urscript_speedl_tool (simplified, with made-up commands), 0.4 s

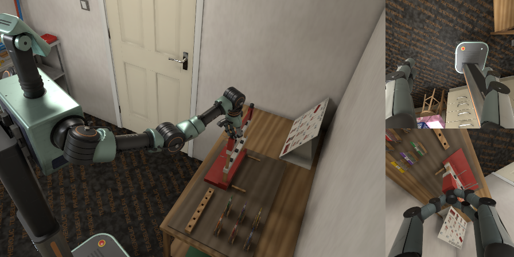R 236 930 1019, 14 98 12, -53 -3 85, 9, tips 0 -13 143, 12 15 146, -12 10 145. L -531 1143 1123, -3 100 3, 67 4 -74, 126, tips 0 75 145, 12 -74 147, -12 -74 147. Base. Camera 1329, 3 66 75, 100 -5 0

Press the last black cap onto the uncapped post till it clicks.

right: speedl(in_tool([0.003, 0.000, 0.013, 0.00, 0.00, 0.00]), a=5)
right: rq_move(254)
right: set_thumb([0.000, 0.003, -0.003])
right: set_index([0.000, 0.000, 0.000])
right: set_middle([0.000, 0.000, 0.000])
left: speedl(in_tool([0.000, -0.001, 0.000, 0.00, 0.00, 0.00]), a=5)
left: rq_move(0)
left: set_thumb([0.000, 0.000, 0.000])
left: set_index([0.000, 0.000, 0.000])
left: set_middle([0.000, 0.000, 0.000])
set_base([0.000, 0.000, 0.000])
